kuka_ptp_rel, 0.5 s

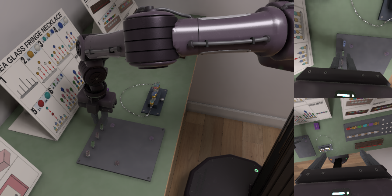R joints 135 22 -129 86 -75 42 145, 539 -165 361, 0 0 -100, 0 -100 0, 110. L joints 93 32 -124 73 -58 11 50, 559 242 52, 0 0 -100, -100 -9 0, 21. Torso joints 783. Camera 206 757 724, 25 -68 -68, -94 -35 1

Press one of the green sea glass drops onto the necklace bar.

R: PTP_REL {A1 0.04, A2 -0.08, A3 -0.02, A4 -0.11, A5 -0.06, A6 0.10, A7 -0.07}
L: PTP_REL {A1 -2.44, A2 -1.72, A3 -0.75, A4 -3.07, A5 1.45, A6 0.44, A7 -5.85}
